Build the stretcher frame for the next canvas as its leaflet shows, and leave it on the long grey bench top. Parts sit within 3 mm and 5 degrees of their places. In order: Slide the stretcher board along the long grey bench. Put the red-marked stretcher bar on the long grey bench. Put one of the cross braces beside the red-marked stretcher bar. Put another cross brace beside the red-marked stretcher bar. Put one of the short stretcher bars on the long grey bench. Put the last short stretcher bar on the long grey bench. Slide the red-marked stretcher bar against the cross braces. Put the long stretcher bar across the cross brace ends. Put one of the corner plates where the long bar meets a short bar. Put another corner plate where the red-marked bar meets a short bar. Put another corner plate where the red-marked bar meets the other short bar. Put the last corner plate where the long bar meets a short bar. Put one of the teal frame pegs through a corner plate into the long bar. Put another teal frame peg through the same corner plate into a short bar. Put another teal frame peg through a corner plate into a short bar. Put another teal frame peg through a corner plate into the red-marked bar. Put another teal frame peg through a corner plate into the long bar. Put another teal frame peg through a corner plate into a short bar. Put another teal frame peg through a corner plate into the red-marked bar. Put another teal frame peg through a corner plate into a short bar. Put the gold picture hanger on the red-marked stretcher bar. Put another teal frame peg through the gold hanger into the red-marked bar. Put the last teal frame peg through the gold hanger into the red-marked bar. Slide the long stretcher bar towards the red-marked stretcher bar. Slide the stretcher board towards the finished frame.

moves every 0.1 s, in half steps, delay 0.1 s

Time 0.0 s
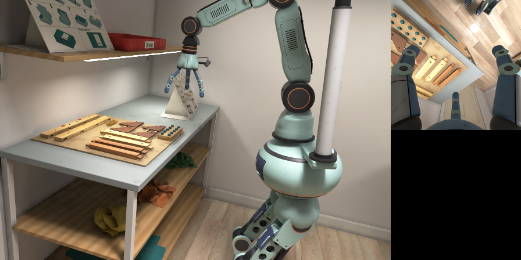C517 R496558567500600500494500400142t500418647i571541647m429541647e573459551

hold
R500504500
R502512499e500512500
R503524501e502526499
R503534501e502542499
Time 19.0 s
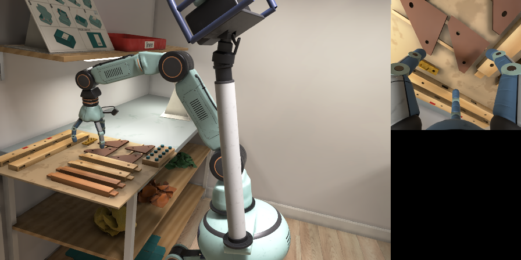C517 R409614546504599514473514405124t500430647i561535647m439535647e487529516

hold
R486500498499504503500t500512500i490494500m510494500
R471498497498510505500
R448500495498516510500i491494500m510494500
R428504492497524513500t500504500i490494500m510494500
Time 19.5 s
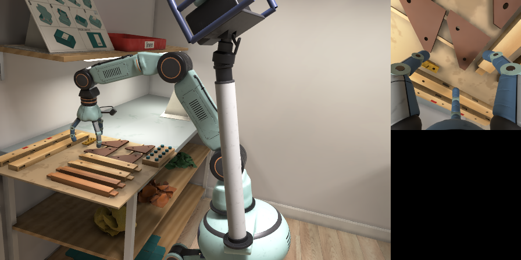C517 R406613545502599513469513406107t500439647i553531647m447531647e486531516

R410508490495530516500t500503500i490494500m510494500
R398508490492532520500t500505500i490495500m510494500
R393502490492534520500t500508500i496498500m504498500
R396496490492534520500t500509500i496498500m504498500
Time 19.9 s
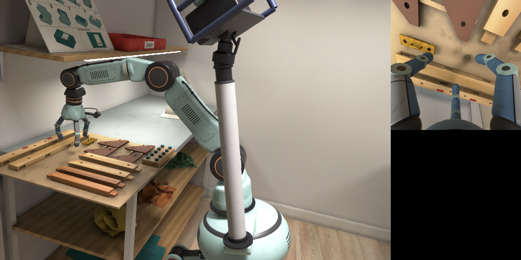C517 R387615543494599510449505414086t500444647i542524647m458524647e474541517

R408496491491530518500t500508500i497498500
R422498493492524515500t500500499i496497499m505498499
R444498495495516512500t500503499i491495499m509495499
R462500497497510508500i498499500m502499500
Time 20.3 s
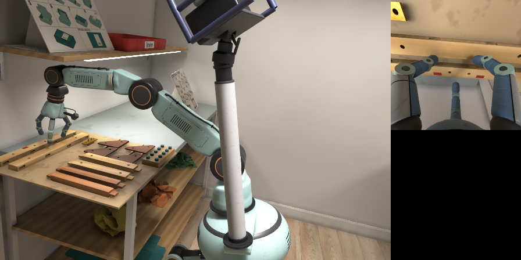C517 R369614542485599507433494426075t500453647i539522647m461522647e462559519

R479500499498506505500t500507499i495497499m504497499
R488502499499504503500t500502500i504502500m496502500
hold
R498502501
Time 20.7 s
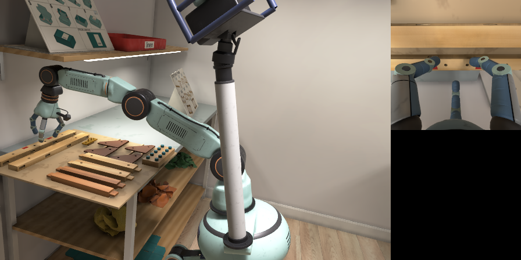C517 R361614541480598506427489432064t500458646i534519646m466519646e457568519

hold
hold
hold
R497520499499500498500
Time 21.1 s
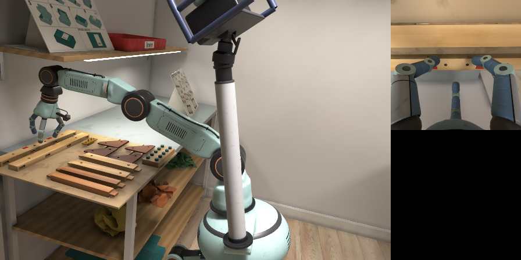C517 R361614541480598506427489432070t500457646i538521646m463521646e457568519

R495542498498498496500
R494544501
R496534502
R498520501
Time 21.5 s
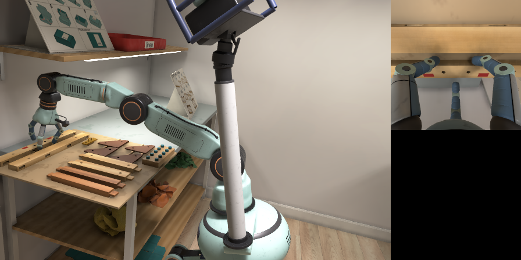C517 R360622541482598505428490432070t500457646i538522646m463521646e456572520

R496514500
hold
R500502500
hold
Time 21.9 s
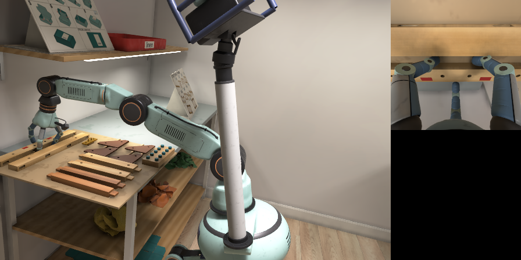C517 R360624541482598505428490432070t500457646i538521646m463521646e455573520

hold
R508502498499500498500t500499501
R517504494499500494500i500500501
R520504492498500492500i501500501
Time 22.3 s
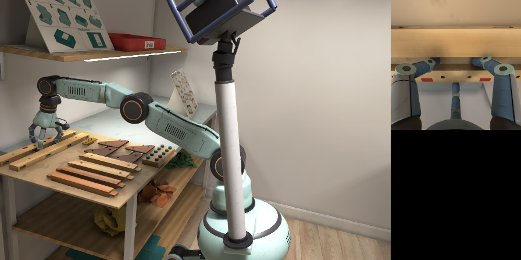C517 R361624541483598505428491431070t500457646i537522646m462522646e456571519

R519504493497500495500
R510504497498500496500
R500504500t500498500
Ri502499500m502499501
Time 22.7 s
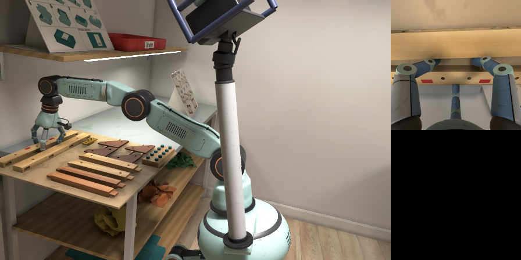C517 R364624540486599504427493432071t500457647i537522647m461522646e457568519

Ri502499500
hold
Ri503500500
Rt500505500i496496500
Rt500512500i490494500
hold
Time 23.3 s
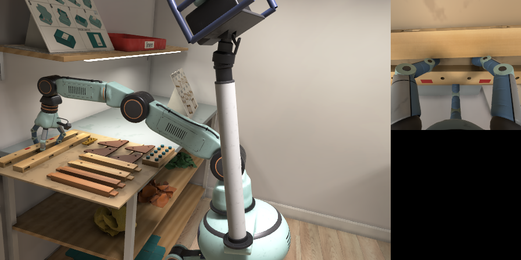C517 R364624540487599504427493432071t500457647i537522647m462522647e456570519

Rt500502500i499500500m502499499
Rt500499499i499499499m507496498
Rt500502498i495497497m511493497
Rt500505498i492496497m512493497
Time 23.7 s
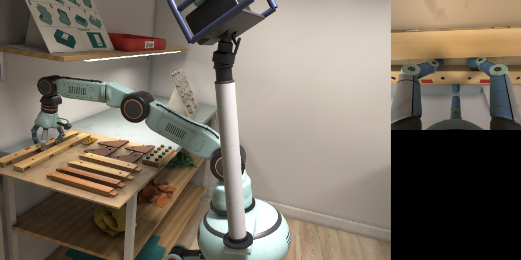C517 R364624540487599504427493432059t500465646i530517646m464521646e456570519

R500494500i494497498m508495498
R502484499t500507499i492496498m510494498
R504472500
R509464500t500506499i492498499m511494498
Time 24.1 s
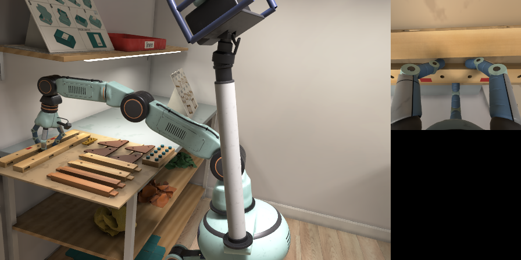C517 R364624540487599504427493432050t500467645i526514644m468518645e457569519

R519462502
R530468507m512493497
R553476515i494501498
R574486525
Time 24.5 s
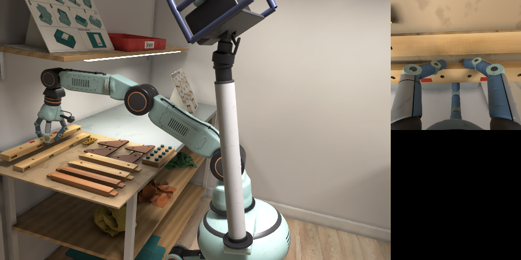C517 R368616540486599504427493432046t500470645i525511645m468518646e461561519

R591492532i493501498
R594496535
R594494535
R592492534i493502498
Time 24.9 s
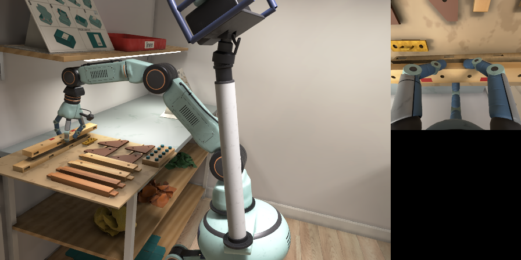C517 R385614547486599504428492432046t500470645i524511645m468518646e476540520

R577490528
R561490523i493502499
R545494517
R528496510
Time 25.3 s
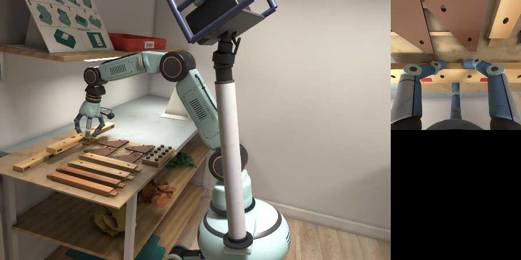C517 R403613553486599504428492431046t500471645i524512644m468518646e489529519

R512498505
hold
hold
hold
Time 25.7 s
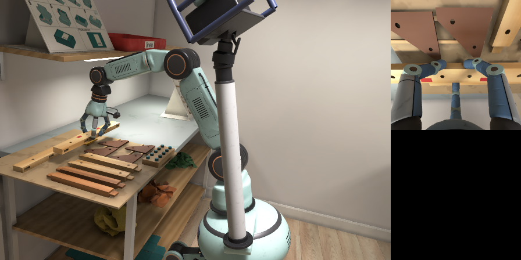C517 R406612554486599504428492431046t500471645i524512645m468518646e492527519

R500498500500502500500 B500498500
B500493500
R501498502500500500500 B500487500
R501500502i493503498 B500481499
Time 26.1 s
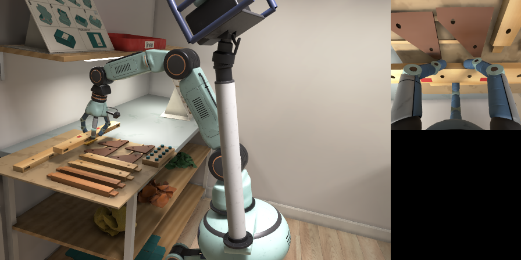C517 R407612555487599504427493432046t500471645i524512645m468518646e492527520

B500475499
B501471499
Ri495498498 B501468499
B500466499
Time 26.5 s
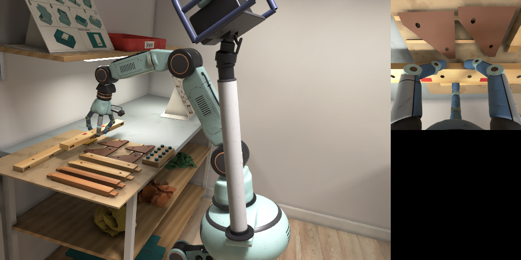C517 R409612565487599504427493432046t500471645i524512645m468518647e494527530

B500466499
Ri494500498m511493496 B500469499
Rm511493497 B500472499
Rt500504499i494501499 B500475499
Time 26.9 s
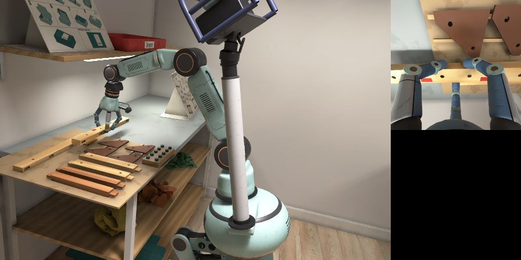C517 R413612580487599504427493432046t500471645i525510644m469518646e498527545

B500481499
B500487499
Ri493501498 B500494500
hold
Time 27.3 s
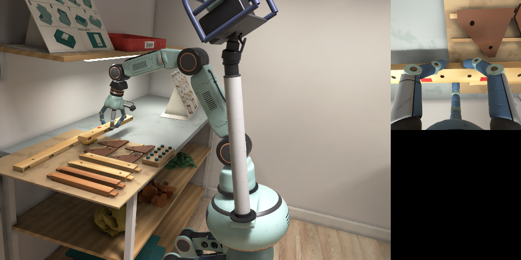C517 R416612589487599504427493433046t500471645i524511645m468518647e501527553

hold
hold
hold
R507496512
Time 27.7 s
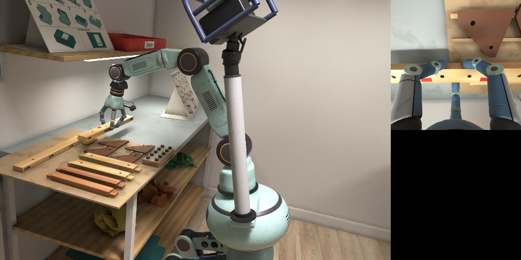C517 R416612589487599504427493432045t500471645i524511644m468518647e501527553

R512494527
R522496550i494502499
R530498570500498500500
R539498588
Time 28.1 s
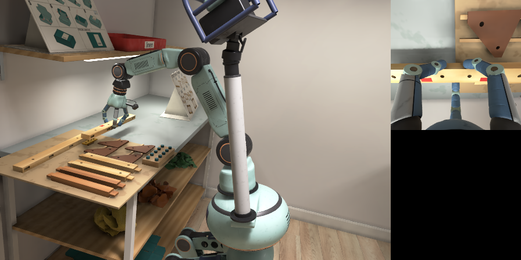C517 R418612595487599504427493432046t500471645i524511645m468518647e501527555

R543498595
R544498601
R543498604502498499500
R544500601
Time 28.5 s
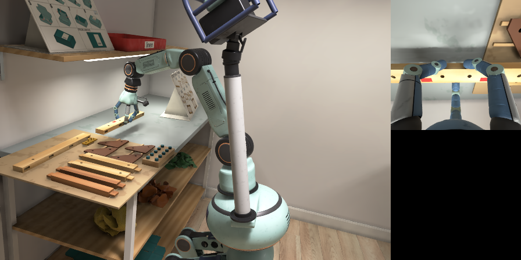C517 R427611615486599503427492432046t500471645i524512645m468518647e503529562

R543502599500498500500
R539510597
R534520586
R525534564503498501500
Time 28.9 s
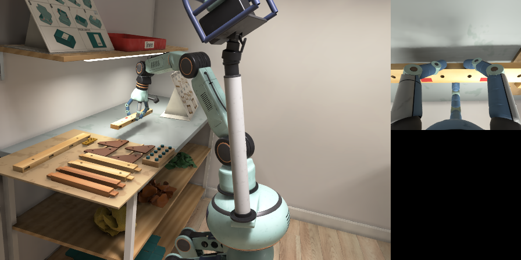C517 R437612637487599503429492430046t500471645i524512645m468518647e502534573

R514542544
R504540525
R498534510
R498522501
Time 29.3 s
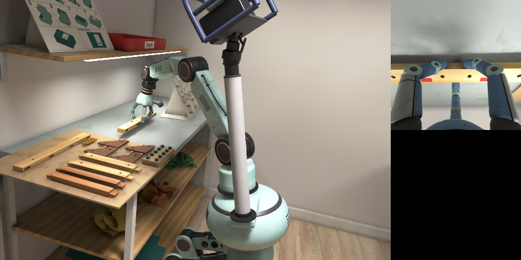C517 R440620648486599503429492430046t500471645i524512645m468518647e501539580

R500512500
R500504500i493502498m511492496
hold
hold
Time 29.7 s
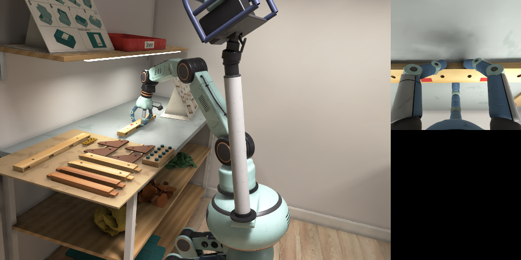C517 R440624648486599504429493430046t500471645i524512645m468518647e500540580

Ri495499498m512494496
hold
hold
R496510500500502500500i494500499m511493497
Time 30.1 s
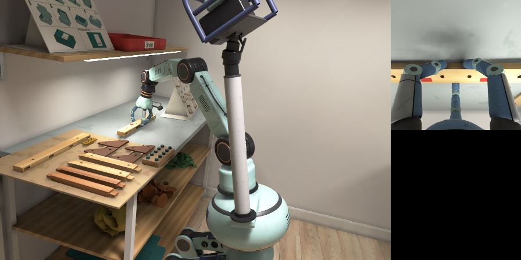C517 R440624648486599504429493430045t500471645i524511644m468518646e500540580

R493518499
R495512498
hold
R500502500
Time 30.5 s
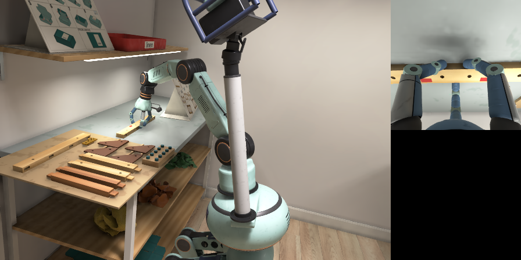C517 R439626648486599504429493430045t500471645i524511645m468518646e500540581

Ri494501498
Rt500502500i496501499m509495498
Rt500501500i499500500m503498500
Rt500499500i501501500m499500500
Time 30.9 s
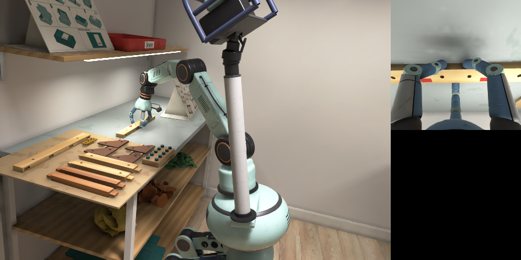C517 R439626648486599504429493430045t500471645i524510644m468518646e499541581

R500502500t500497500i503502501m498501500
Rt500494500i505503500m496502499
Rt500488501i512509501m493504499
Ri510508501m495503500
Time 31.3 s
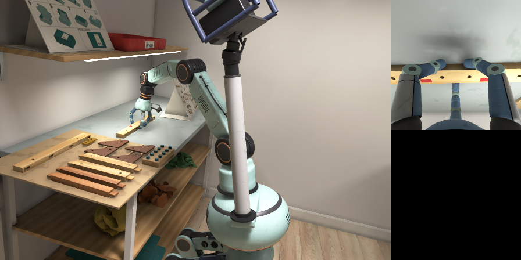C517 R439627648486599504429493430052t500468645i526512645m465520647e499541581

Rt500494501i507506501m500501500
Rt500497501i503503501m503499500
Ri501502501
Rt500498500
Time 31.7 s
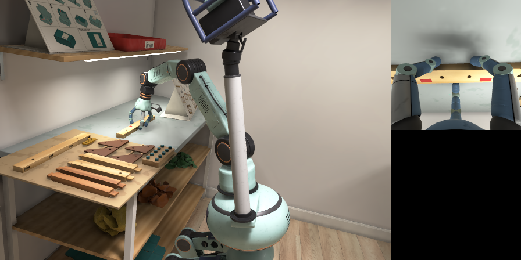C517 R439626648486599504429493430068t500459646i536520646m462522646e499541581

Rt500498500
hold
R500498500i501502500
R503482501t500500501
R504466500t500501500i501501500
R504474498t500501500
